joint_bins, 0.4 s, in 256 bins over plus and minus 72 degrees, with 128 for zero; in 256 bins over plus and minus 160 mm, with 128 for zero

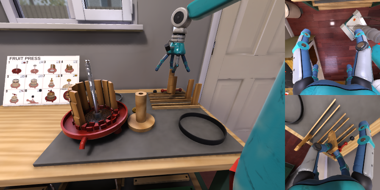R joints 93 99 -108 93 107 -67 48, 412 -566 191, 7 0 -100, 74 -67 5, 6, tips 0 -10 122, 81 0 119, 0 9 122, -83 0 119. L joints 91 71 -51 103 -69 113 -32, 411 289 403, 0 0 -100, 0 -100 0, 126, tips 0 73 123, 73 0 123, 0 -73 123, -73 0 123. Torso joints 431. Base. Head -46 24. Camera 141 -66 298, 63 -66 -41, -72 -70 0

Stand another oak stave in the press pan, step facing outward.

137 119 134 150 118 127 166 0 128 128 128 125 128 130 128 128 128 128 128 128 128 128 128 128 128 128 128 255 128 128 128 128 128 128 128 128 128 128 128 128 128 128 128 128 128 128
